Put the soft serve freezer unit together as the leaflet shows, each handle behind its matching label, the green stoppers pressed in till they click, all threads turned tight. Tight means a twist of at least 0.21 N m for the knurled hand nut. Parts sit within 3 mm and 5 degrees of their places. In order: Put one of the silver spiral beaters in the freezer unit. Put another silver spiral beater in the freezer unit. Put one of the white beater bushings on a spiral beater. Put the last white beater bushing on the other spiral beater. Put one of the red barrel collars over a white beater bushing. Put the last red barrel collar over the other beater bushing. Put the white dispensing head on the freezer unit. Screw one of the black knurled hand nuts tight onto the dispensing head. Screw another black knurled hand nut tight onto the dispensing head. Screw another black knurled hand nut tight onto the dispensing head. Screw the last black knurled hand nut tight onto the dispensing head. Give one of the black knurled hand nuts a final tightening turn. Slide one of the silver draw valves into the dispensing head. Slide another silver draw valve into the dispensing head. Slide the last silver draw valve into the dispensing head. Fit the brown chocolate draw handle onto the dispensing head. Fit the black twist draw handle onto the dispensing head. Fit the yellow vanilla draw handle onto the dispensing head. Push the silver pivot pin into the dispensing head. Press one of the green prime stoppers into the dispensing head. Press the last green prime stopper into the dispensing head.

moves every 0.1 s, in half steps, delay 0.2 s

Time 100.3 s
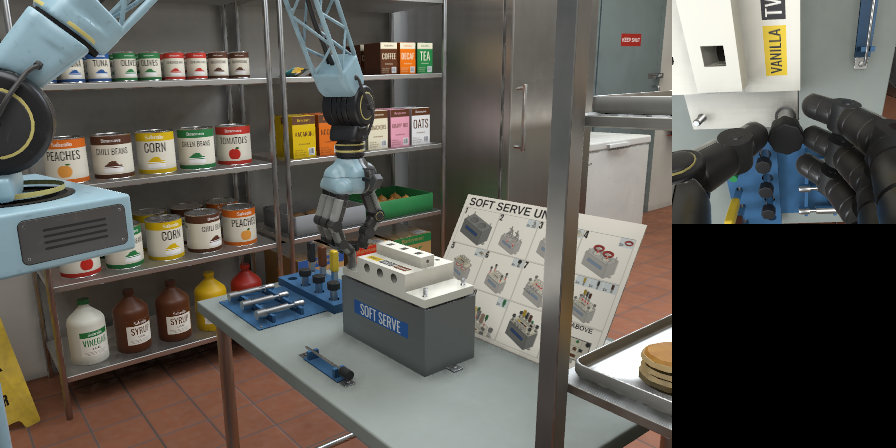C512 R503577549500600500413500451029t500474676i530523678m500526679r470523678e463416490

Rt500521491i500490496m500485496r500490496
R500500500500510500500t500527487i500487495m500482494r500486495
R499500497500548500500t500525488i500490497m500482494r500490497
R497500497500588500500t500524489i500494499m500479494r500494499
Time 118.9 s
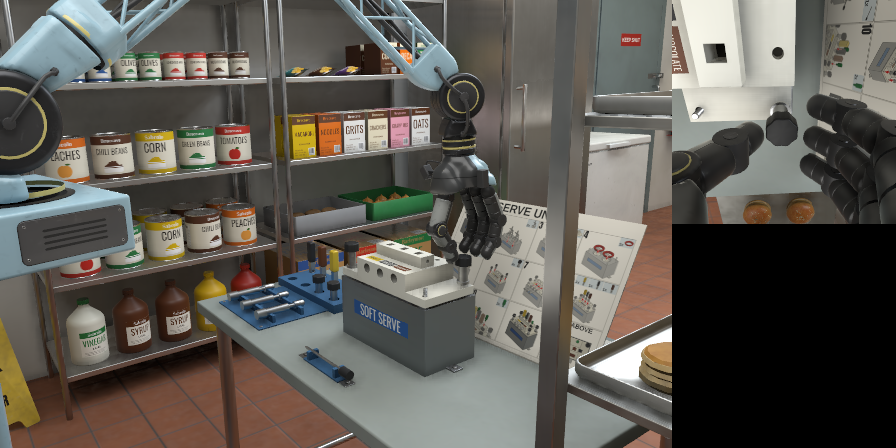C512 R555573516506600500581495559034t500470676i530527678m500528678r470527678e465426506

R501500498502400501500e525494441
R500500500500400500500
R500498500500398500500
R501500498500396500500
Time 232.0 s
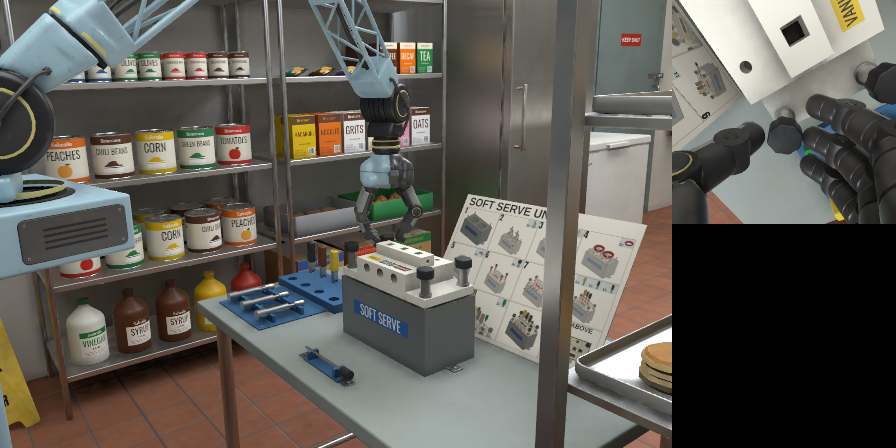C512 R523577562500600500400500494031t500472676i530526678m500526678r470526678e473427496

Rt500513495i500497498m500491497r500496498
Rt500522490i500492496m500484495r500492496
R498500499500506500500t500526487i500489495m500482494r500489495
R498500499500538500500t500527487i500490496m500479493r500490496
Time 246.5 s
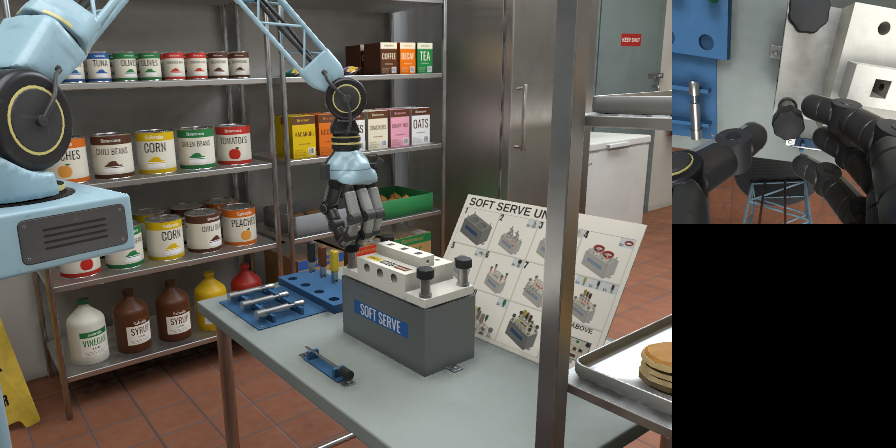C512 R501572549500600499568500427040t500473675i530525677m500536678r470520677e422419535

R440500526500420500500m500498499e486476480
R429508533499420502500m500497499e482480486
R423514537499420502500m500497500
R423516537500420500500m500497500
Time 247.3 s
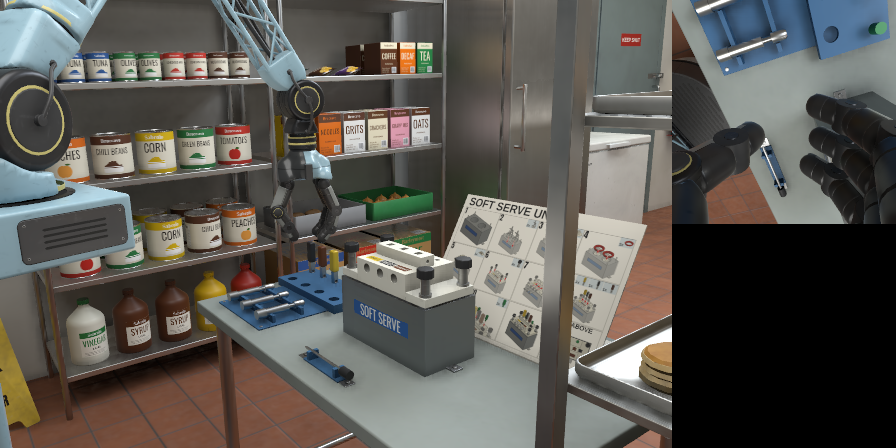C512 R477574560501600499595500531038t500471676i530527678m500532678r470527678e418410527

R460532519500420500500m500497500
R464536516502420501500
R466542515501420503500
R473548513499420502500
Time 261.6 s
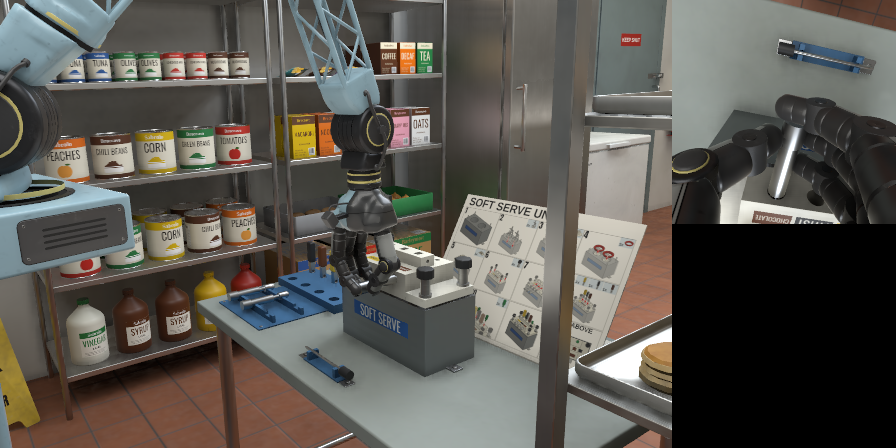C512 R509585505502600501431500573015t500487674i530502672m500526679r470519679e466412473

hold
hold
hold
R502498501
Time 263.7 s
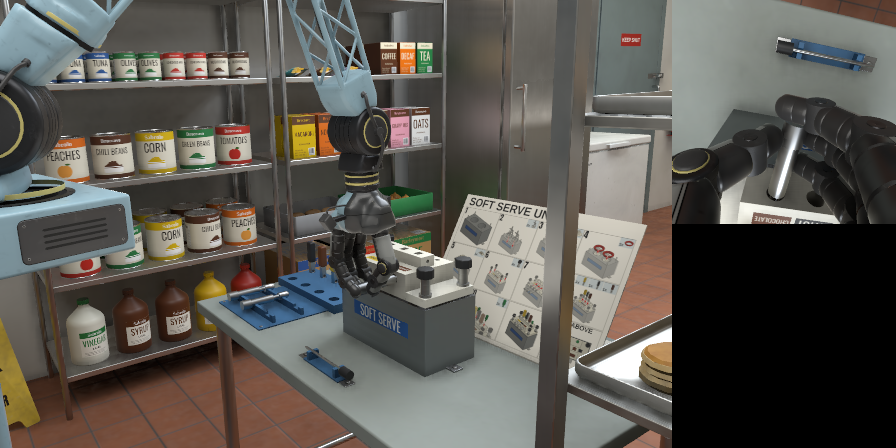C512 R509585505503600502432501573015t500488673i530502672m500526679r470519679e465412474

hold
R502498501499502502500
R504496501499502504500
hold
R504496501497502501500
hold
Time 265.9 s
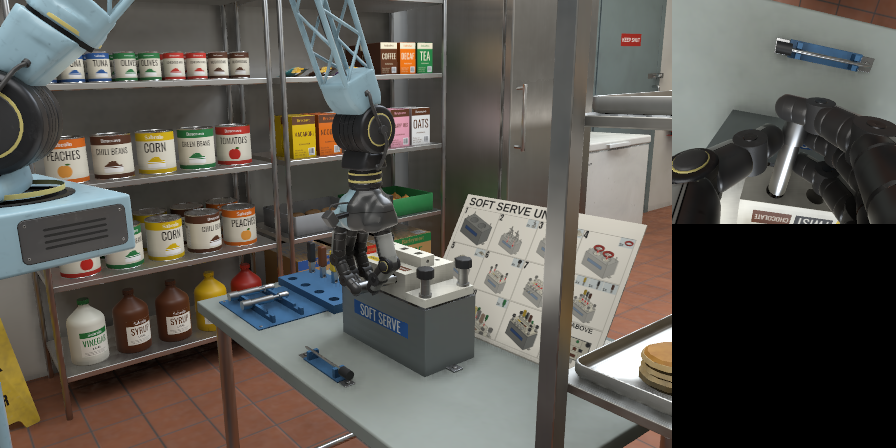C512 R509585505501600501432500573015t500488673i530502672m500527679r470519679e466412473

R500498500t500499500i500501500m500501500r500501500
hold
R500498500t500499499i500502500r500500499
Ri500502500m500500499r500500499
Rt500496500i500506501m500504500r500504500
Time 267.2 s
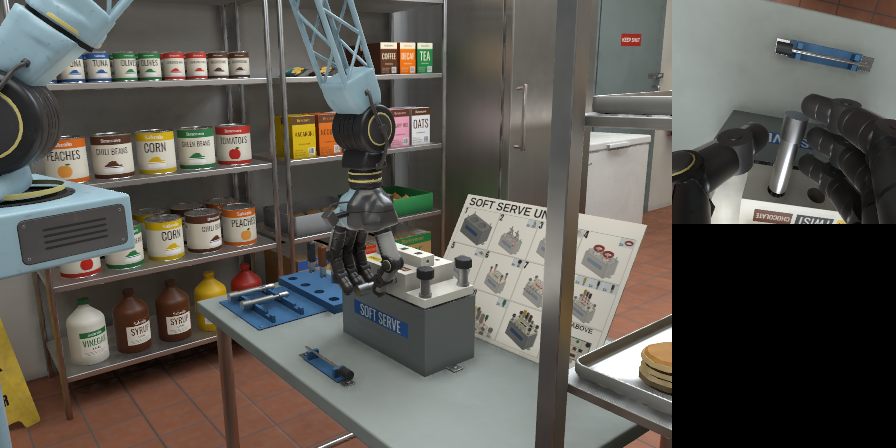C512 R510584505501600501433500574032t500474675i530523678m500530678r470525678e466412473

Rt500506500i500494500m500495500r500492499
Rt500509500i500491500m500492500r500490500
Rt500505500i500494500m500490500r500494500
Rt500505500i500495500m500489500r500500499
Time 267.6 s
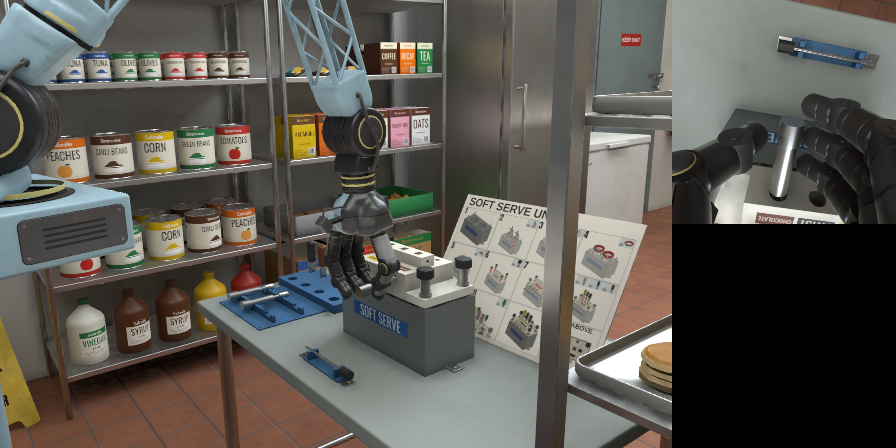C512 R509585504506600504433501574028t500475676i530522678m500526678r470522678e464411473

Rt500504499i500498499m500498499r500497499
Rt500515494i500493497m500494497r500491497
Rt500525488i500489495m500488494r500486495
R500498500497500503500t500527486i500488495m500484493r500484494
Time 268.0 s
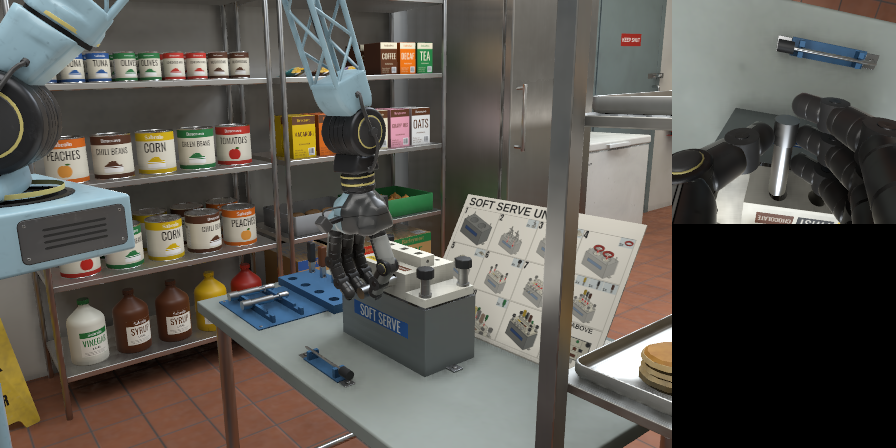C512 R509585504506600504433501574018t500479676i530515678m500521680r470518678e464411473

R500490500492500510500t500526487i500491497m500481493r500483494
R502488501490500513500t500524488m500479492r500482493
hold
Rt500522489r500481493
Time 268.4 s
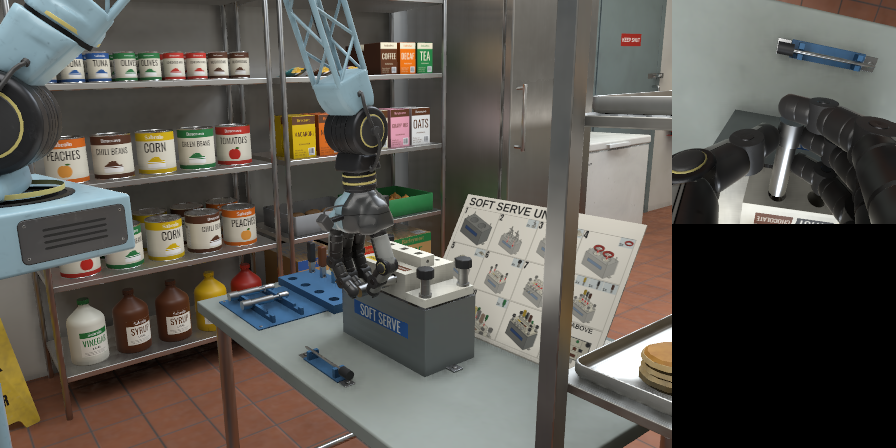C512 R508585504503600502433501574015t500485674i530503673m500523679r470517678e465411473

hold
hold
R499504497502502494500
R496508494505502491500
R495506496505502493500
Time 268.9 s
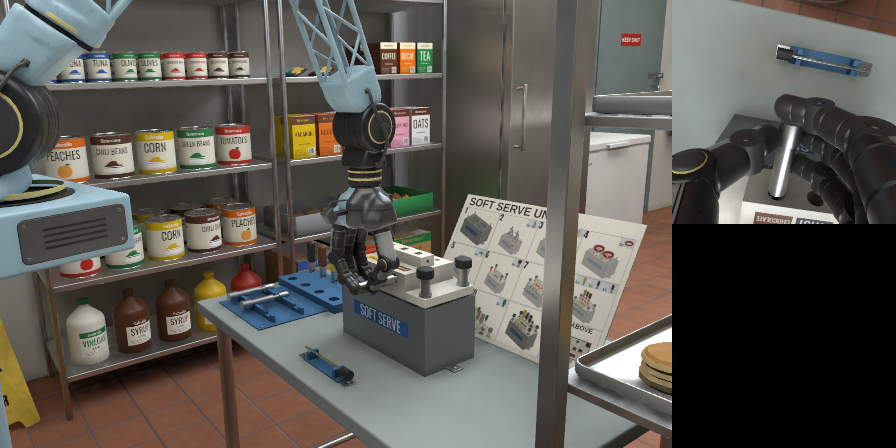C512 R509584504499600500432500574015t500485674i530501673m500523679r470517678e465412473

hold
hold
hold
R504500501
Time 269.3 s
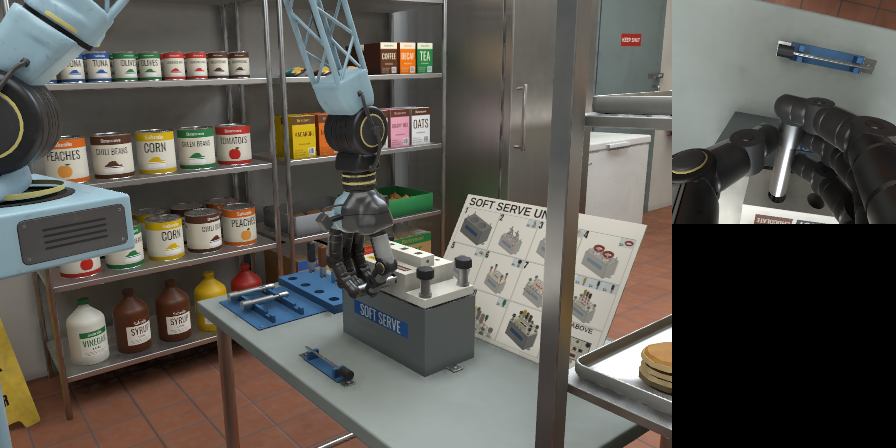C512 R508585503504600502433501574015t500485674i530501673m500523679r470518678e465411473

R509502504
R510502506
R509500505
hold
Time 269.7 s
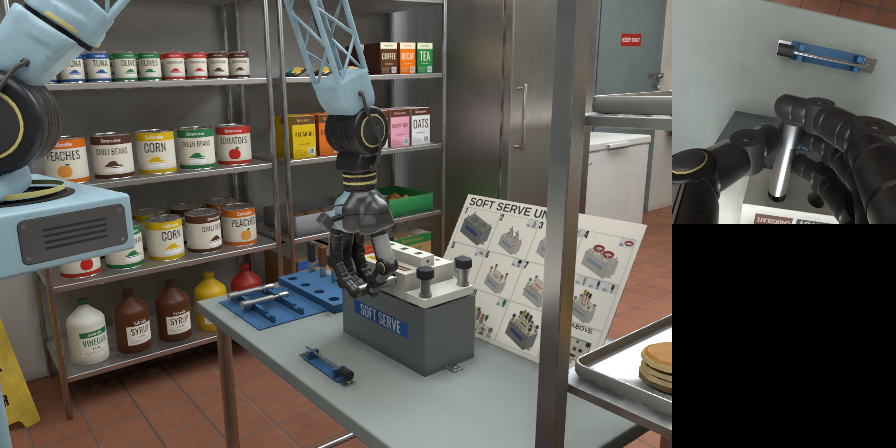C512 R509585504504600502433501574015t500485674i530501673m500523679r470518678e465411473

R502500501
R502502501t500521490m500478491r500480492
hold
hold
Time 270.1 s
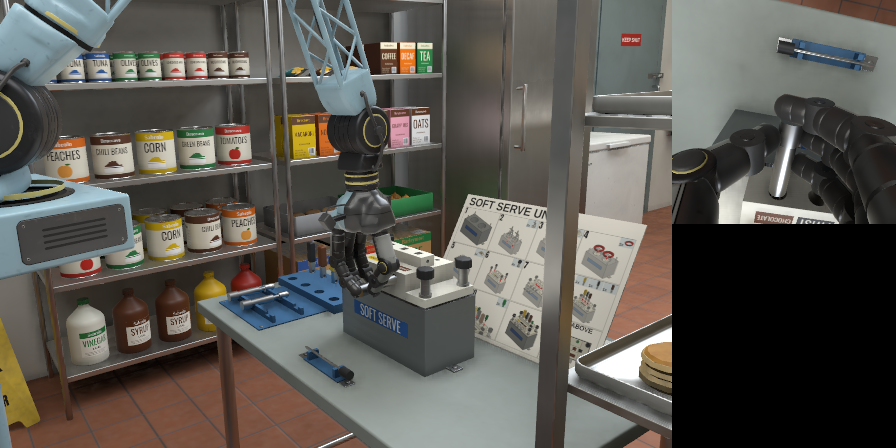C512 R509585504504600502433501574015t500485674i530501673m500524679r470518678e465411474

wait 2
R506500502499502502500
R506500502499502504500
R506498502497502503500
R506498502497502503500
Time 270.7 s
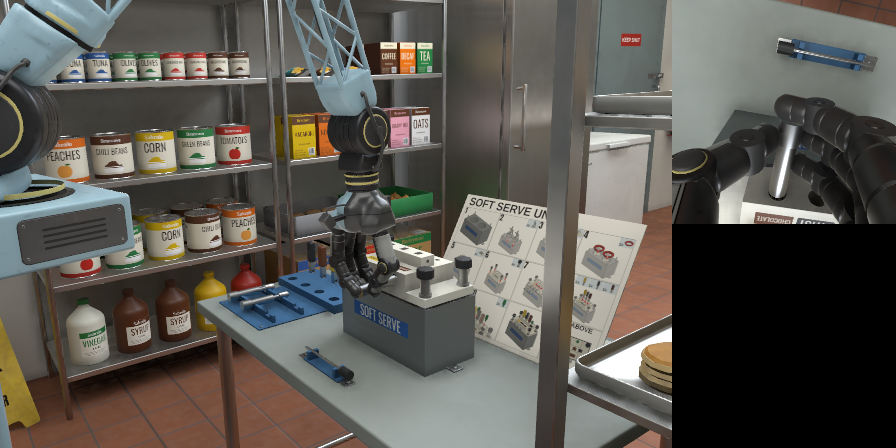C512 R509585504503600502433501574015t500485674i530501673m500523679r470517678e465412474

hold
hold
hold
R507498503
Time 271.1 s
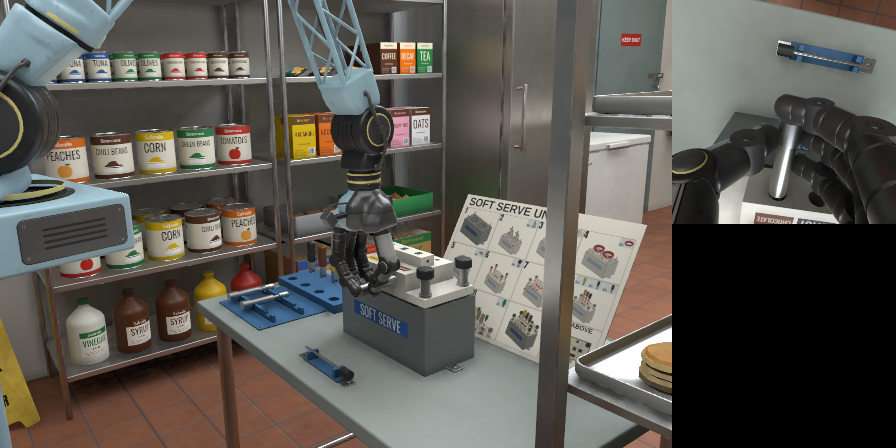C512 R509585504501600500433501574015t500485674i530501673m500523679r470517678e466412474

R509496504500500500500
R513496505
R516498508
R519500512
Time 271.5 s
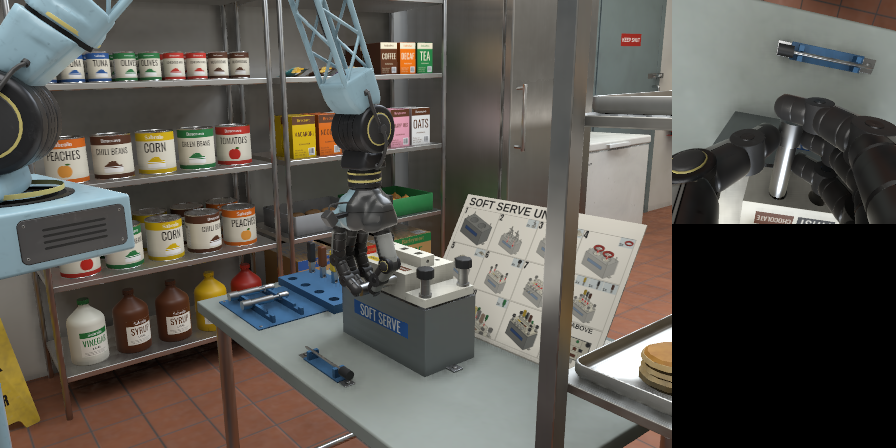C512 R509584504501600500432501574015t500485674i530501673m500523679r470517678e466412473

R500500500t500524488m500481493r500482493
hold
R499500497
hold
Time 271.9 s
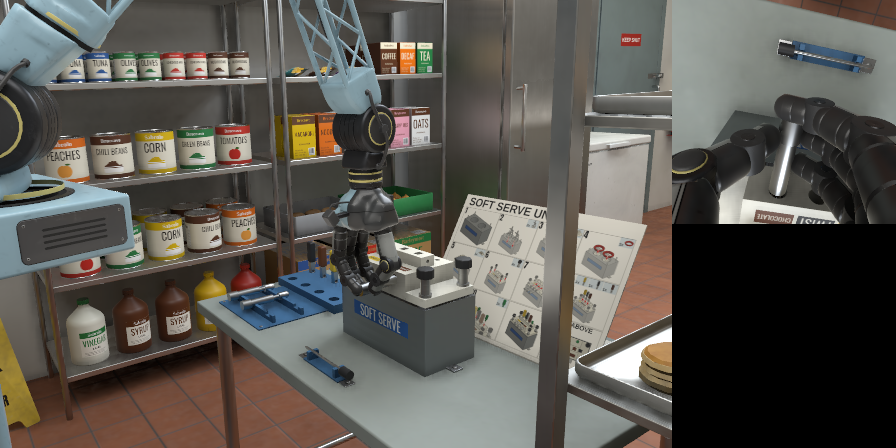C512 R509584504501600500432500573015t500486674i530501673m500524679r470518678e466412473

hold
hold
R496498499501504498500
R491498496503508497500
R491498496
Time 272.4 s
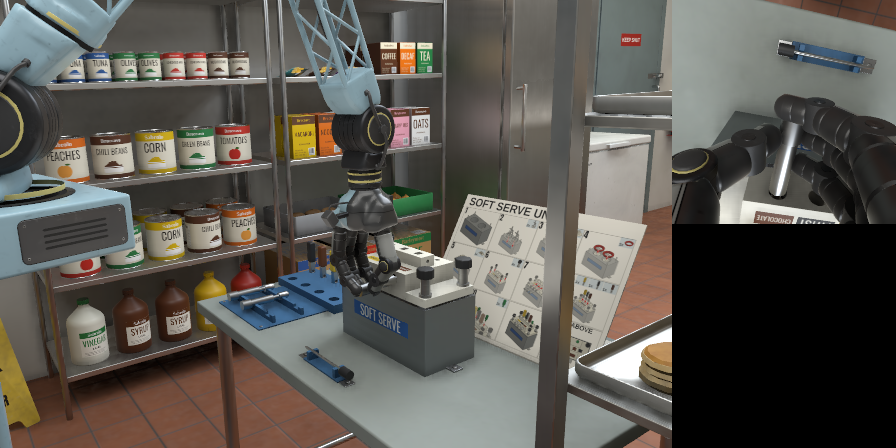C512 R509585504501600500432501573015t500486674i530501673m500525679r470518679e466412473

R495498496
Rt500522489m500479493
hold
hold
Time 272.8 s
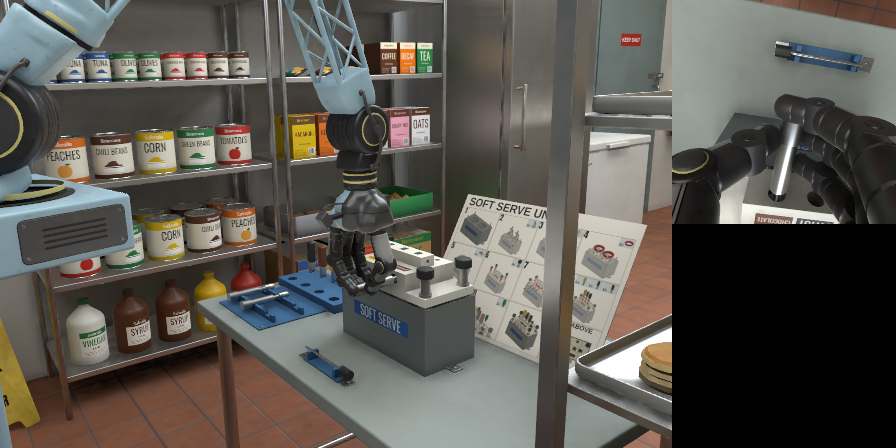C512 R508584504503600502434500575015t500486674i530501673m500525679r470519679e465411473

R504500501
R509500505500500500500
R510498506t500520490i500501500m500479493
R507496503497502501500
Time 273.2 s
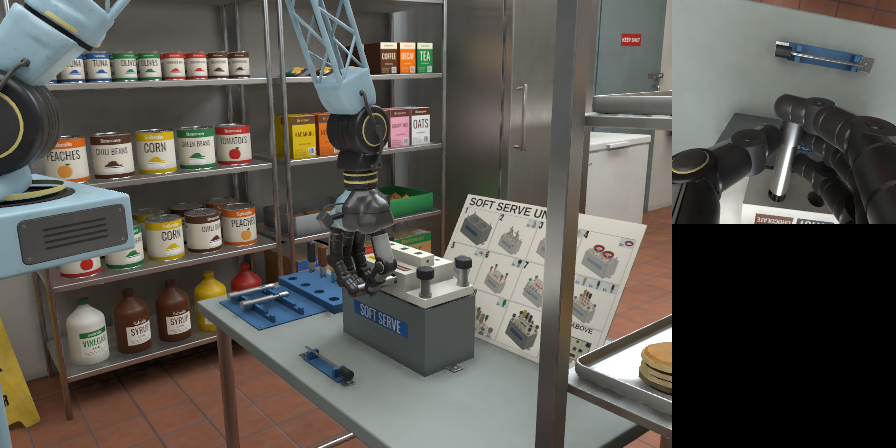C512 R508585504502600502434500575015t500487674i530501673m500525679r470519679e465411473

R504496501497502501500
R501496503499502502500
R502496501499502504500
R504496500
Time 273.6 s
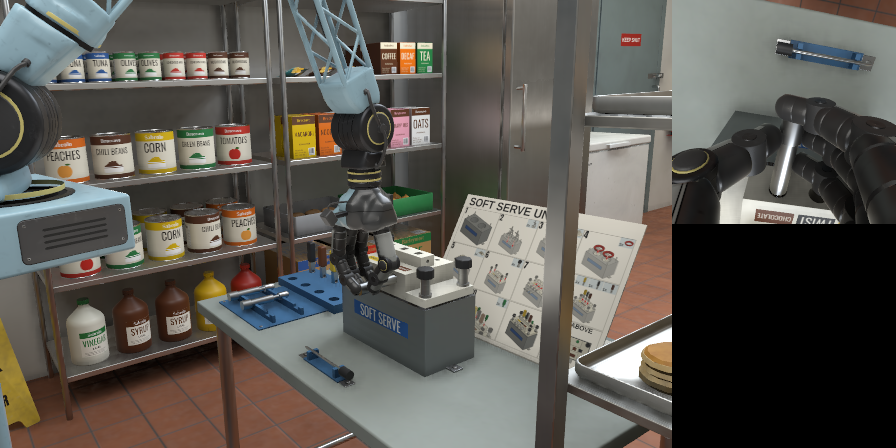C512 R509584505501600500434501575015t500487674i530502673m500525679r470519679e465412474

R504496501499500502500
R500500500
hold
hold
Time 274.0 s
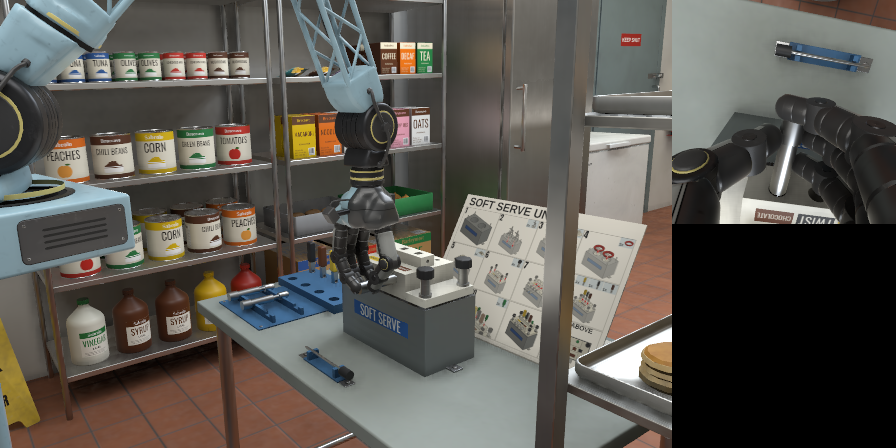C512 R510584505499600500434500575015t500487674i530502673m500525679r470519679e466412473

hold
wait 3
R502498501
R504498501500502500500
R507498503
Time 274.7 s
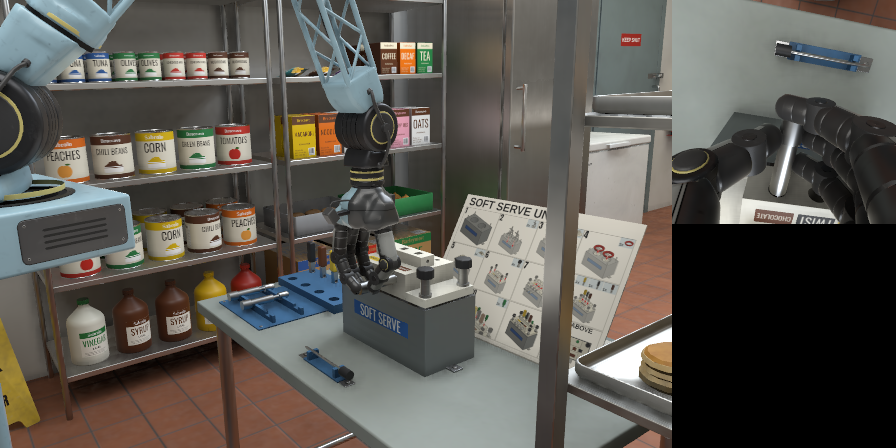C512 R510584505499600500434500575015t500487674i530502673m500525679r470519679e466412473

R510500506
R512500507
R512498507
R510498506
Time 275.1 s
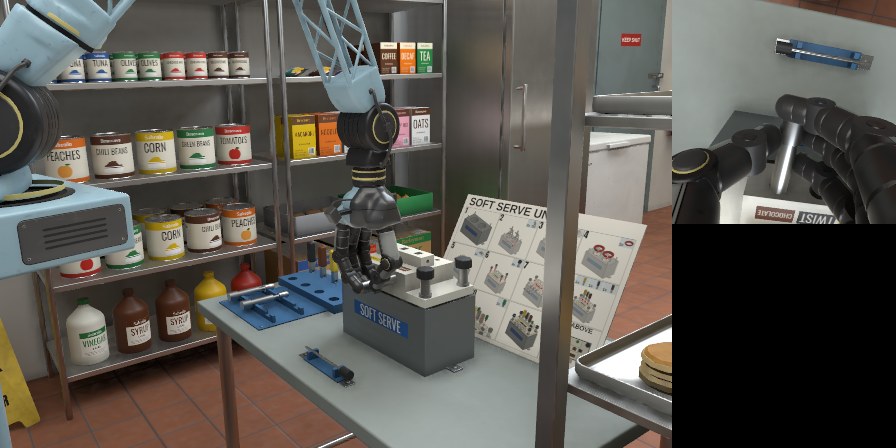C512 R511584506499600500434500575015t500487674i530502673m500525679r470519679e466413474

R510500506
R510500506
R509500505
hold
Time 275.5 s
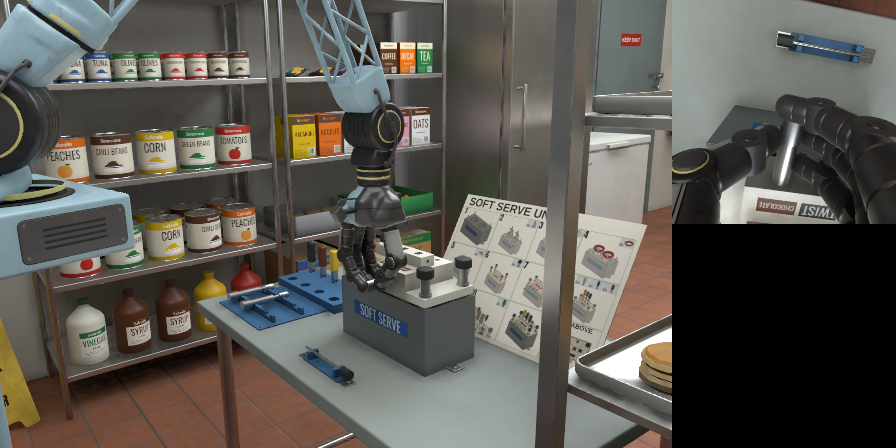C512 R513584507499600500434500575015t500487674i530502673m500525679r470519679e467413474

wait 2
R502500501t500510496m500489497r500490497
Rt500499500m500499500r500499500
R504500501i500501500m500501500r500501500
hold
Rt500500499i500502500m500501499r500500499
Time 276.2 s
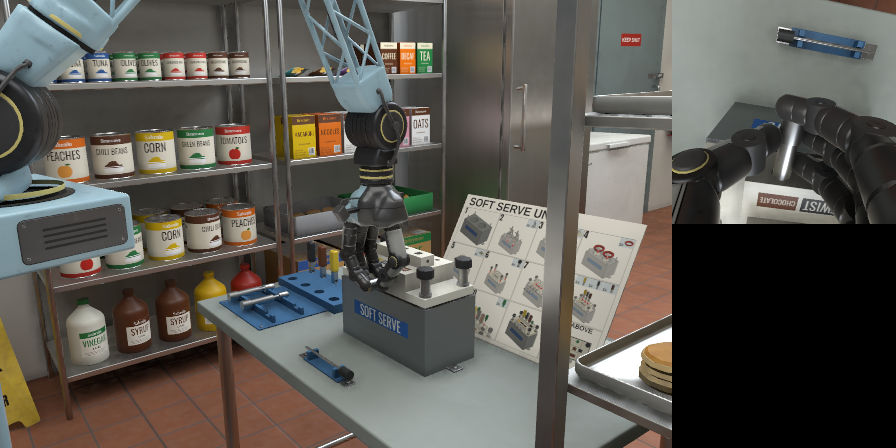C512 R514584508499600500434500575016t500486674i530502673m500526680r470519679e468414474

R496500499t500499499i500502500r500500499
R481500488t500495500i500506501m500504499r500504499
R463500475t500488501i500517503m500506499r500508499
R445500459501500498500t500487502i500519505m500504500r500506500
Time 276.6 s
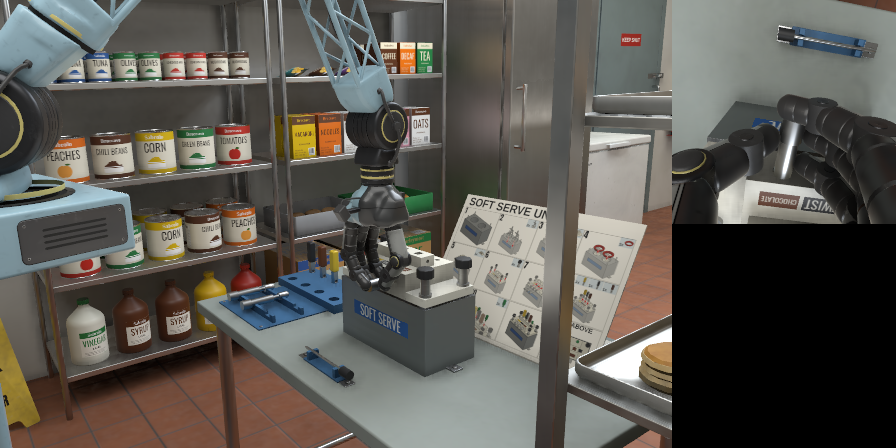C512 R514584508499600500434500575020t500484674i530503673m500527679r470521679e468414474

R442500450t500491502i500516504m500501500r500503500
R471500448t500496501m500498500
R507500455i500505501m500497500
R533502481m500496499
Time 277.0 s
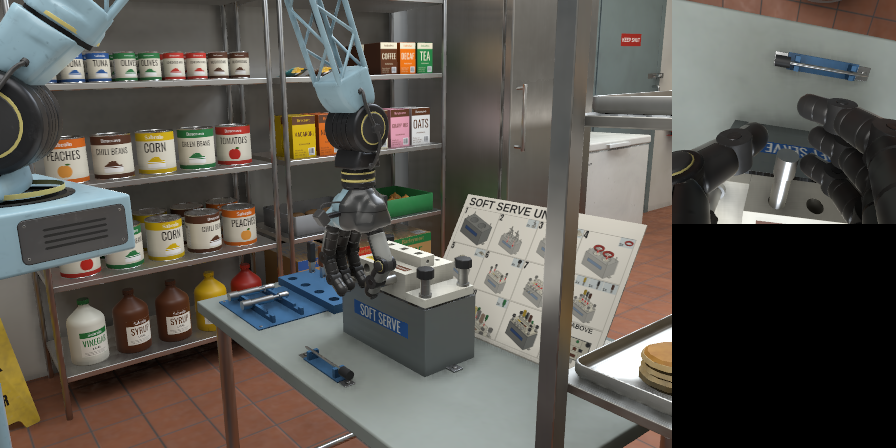C512 R505584501501600500434500575036t500473675i530521677m500532679r470527678e464410472

R536500507m500496499
R534500524r500499500
R530500522
R524500516
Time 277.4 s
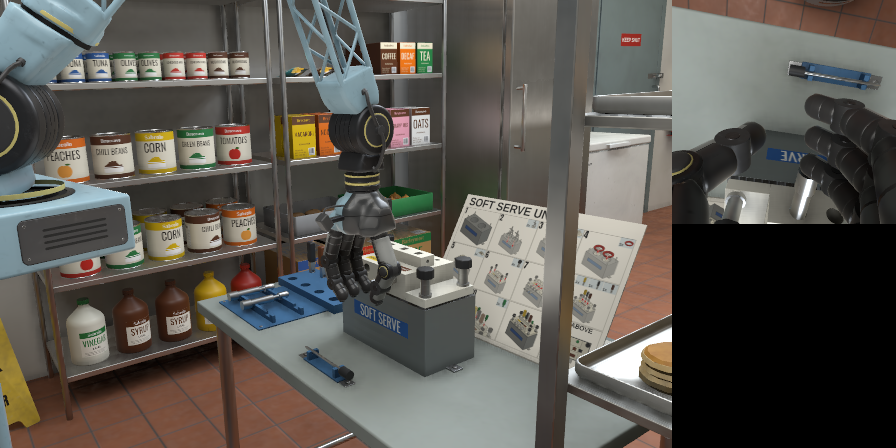C512 R508584496500600500434500575033t500472676i530526678m500528678r470527678e465411468

R518498514
R508500507
R505500504
hold
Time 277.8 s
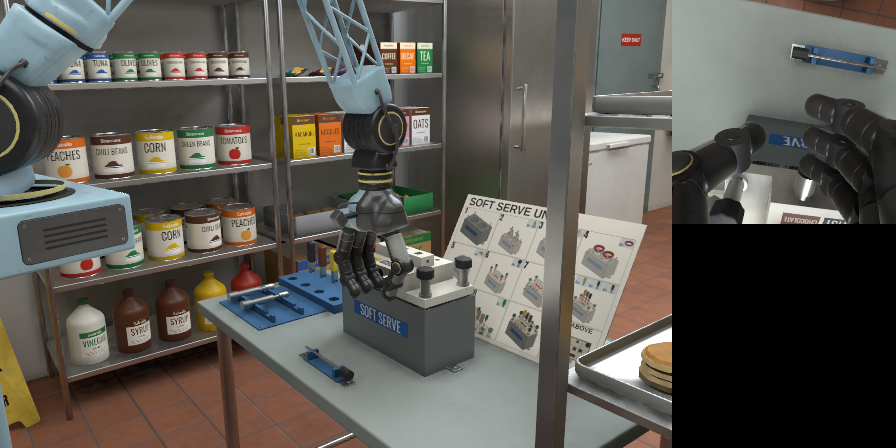C512 R513584500500600500434500575032t500472676i530526678m500527678r470527678e467413469

hold
R486502508
R469508518t500498500i500501500m500501500r500501499
R447516548500504500500
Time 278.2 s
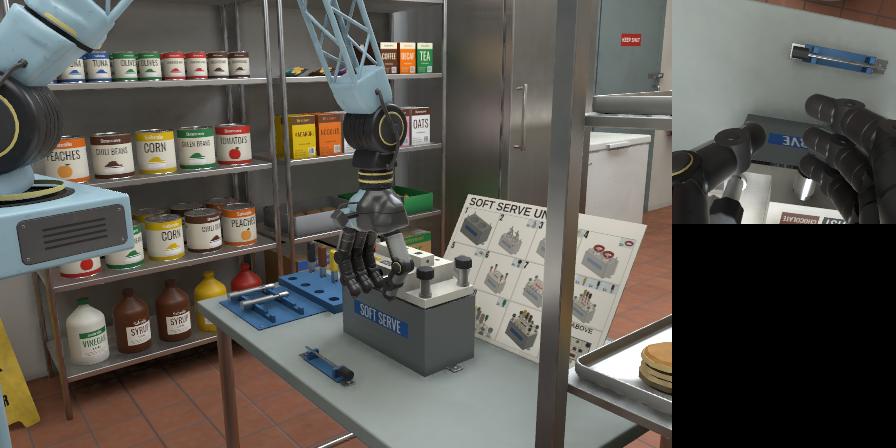C512 R513584500500600500434500575032t500472676i530526678m500527678r470526678e468413469

R431522578t500499500r500501500
R423526599i500501500
R421528604
R423528603
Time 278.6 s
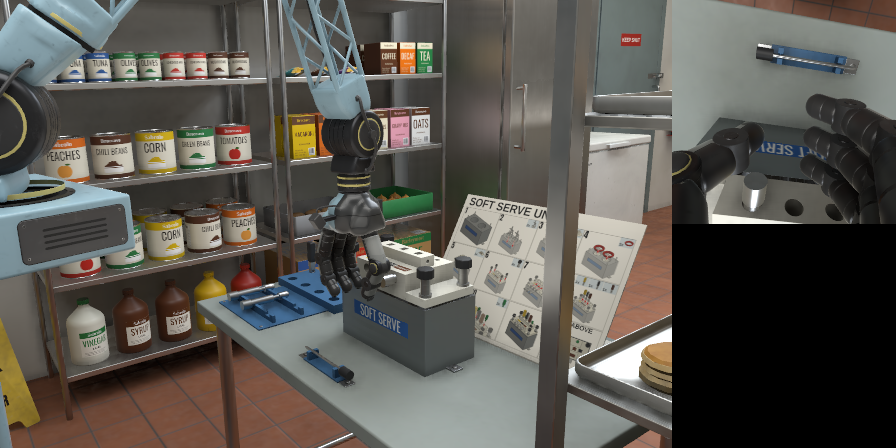C512 R502588512500600500435500576034t500470676i530527678m500528678r470527678e465413478

R423528605500502500500
R421528604
R421528604
R423530605e449524598
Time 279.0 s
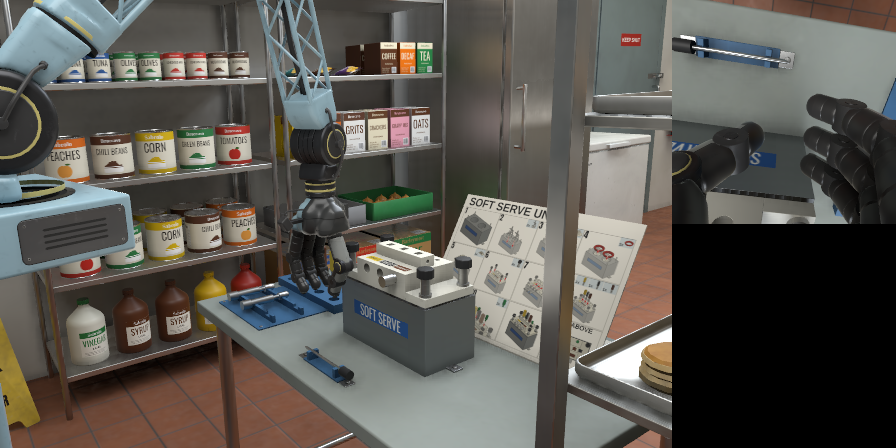C512 R486593533500600500436500577034t500470676i530527678m500528678r470527678e460416498

R423528603501502498500e443526596
R421528604e444528588
R423526603e447530582
R424528601e446534578
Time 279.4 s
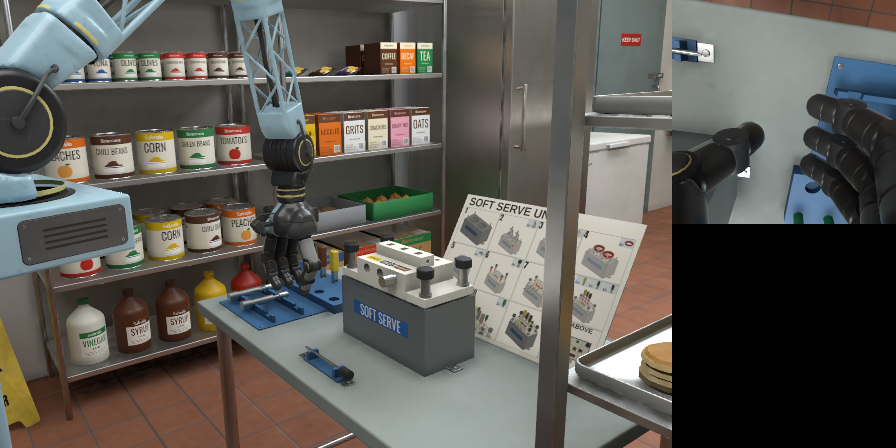C512 R470600554501600499437501577034t500470676i530527678m500528678r470527678e450421518

R425528599502502501500e446534571
R434524588e451532560
R446518573
R463514550
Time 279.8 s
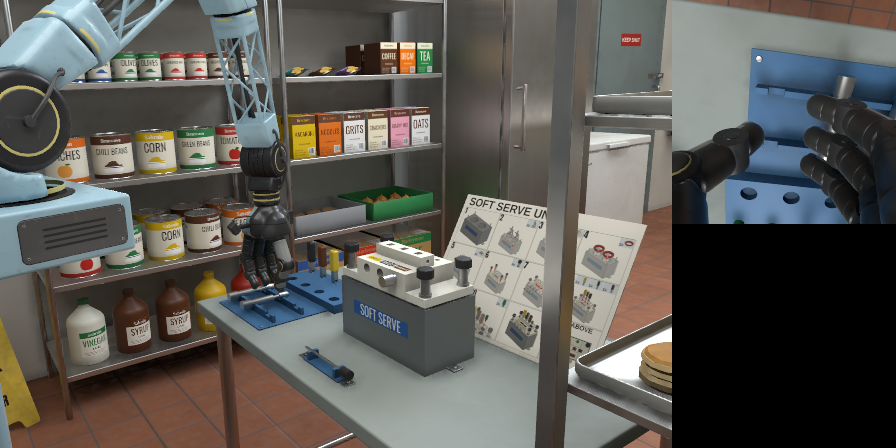C512 R455605575501600499438501578034t500470676i530528678m500528678r470527678e439428534

R477508532
R490504515
hold
hold
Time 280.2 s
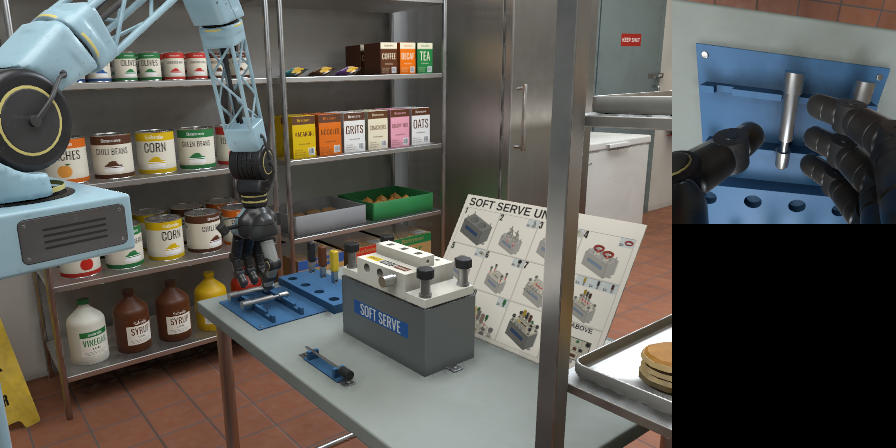C512 R448608585501600500438501578034t500470676i530528678m500528678r470527678e432432542

hold
hold
hold
hold
R501500498
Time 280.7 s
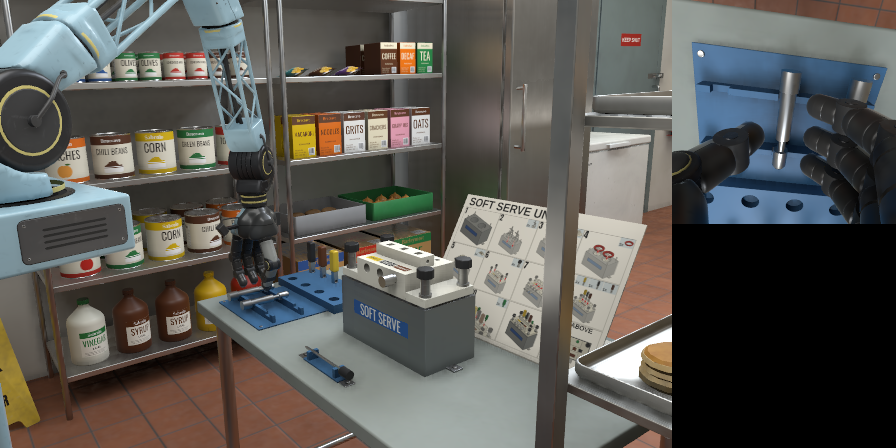C512 R448608585501600500438500578034t500470676i530528678m500528678r470527678e432432542

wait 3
R500516500
R498532499
R498548499
R498548499500498500500t500501500i500498500m500499500r500498500
R498540499t500505500i500495500m500495500r500495500
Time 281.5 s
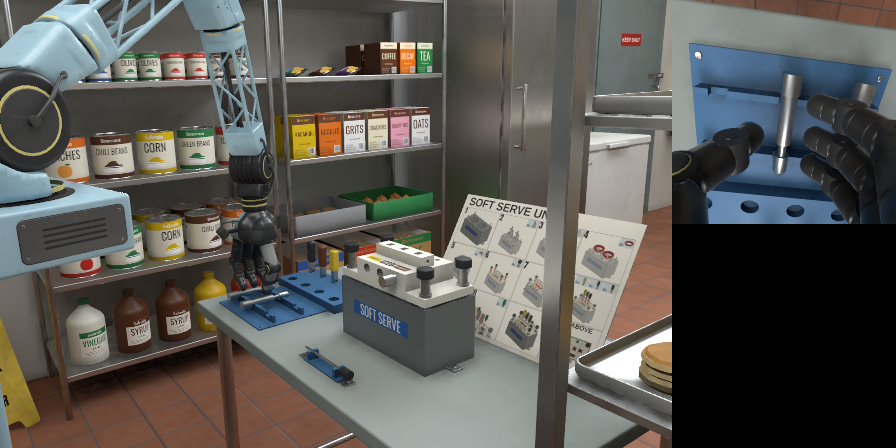C512 R448611585500600500438500578034t500470676i530528678m500528678r470527678e432434544

R497528501t500508500i500492500m500492500r500492500
Rt500511500i500490500m500490500r500490500
R498504499t500511500i500501500m500489500r500490500
R501500498t500505498i500497499m500499499r500498499
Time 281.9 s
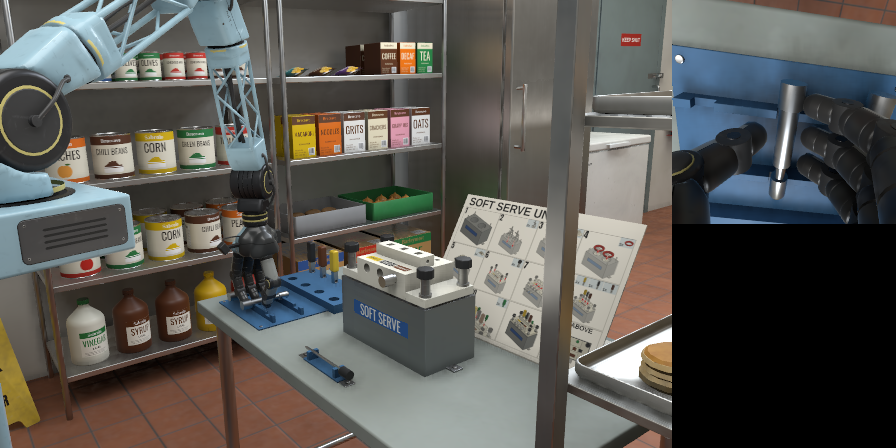C512 R448619585500600500437500578026t500474676i530524678m500524678r470523678e434441548

Rt500513493i500491496m500496497r500496497
Rt500522488i500484494m500490495r500491495
Rt500523488i500484494m500488495r500489495
Rt500524489i500482494m500486496r500487496
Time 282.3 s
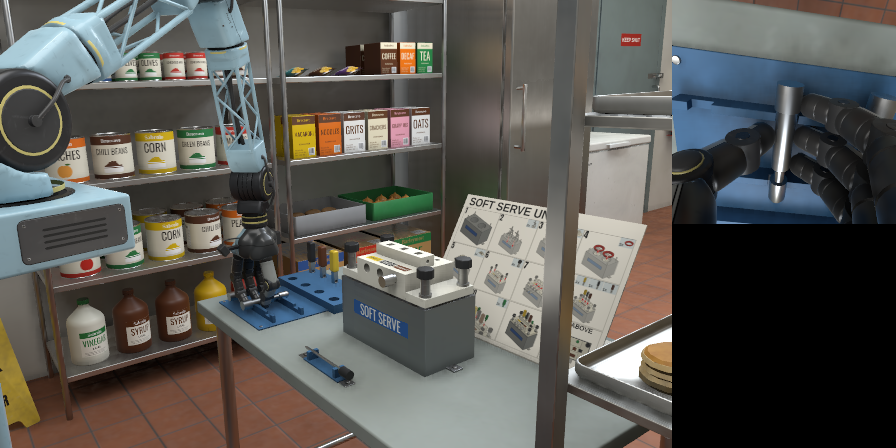C512 R447620585500600500437500578014t500481675i530521678m500518677r470517677e434442548

Rt500523489
Rr500488496
R499496502
hold
hold
